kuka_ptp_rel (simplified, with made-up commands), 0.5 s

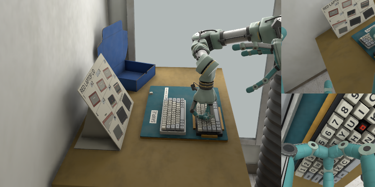R joints 63 54 -78 120 -143 107 60, 404 -252 35, 1 1 -100, -87 49 -1, 0, tips 0 -7 129, 6 3 129, -6 4 129. L joints 95 46 -71 138 -147 71 -46, 482 43 402, 68 -63 -37, -67 -74 5, 142, tips 0 82 147, 71 -41 147, -71 -41 147. Torso joints 386. Camera 1204 839 802, -38 -82 -43, -90 43 -2

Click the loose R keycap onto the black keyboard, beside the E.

R: PTP_REL {A1 5.54, A2 5.25, A3 -0.15, A4 6.30, A5 0.27, A6 1.82, A7 -6.80}
R: GRIP(23.2)
R: SET_thumb({thumb_x 0.0, thumb_y -18.1, thumb_z 4.3})
R: SET_index({index_x 18.5, index_y 11.5, index_z 6.0})
R: SET_middle({middle_x -17.5, middle_y 10.1, middle_z 6.1})
L: PTP_REL {A1 0.35, A2 0.22, A3 0.22, A4 1.04, A5 -0.31, A6 0.70, A7 0.51}
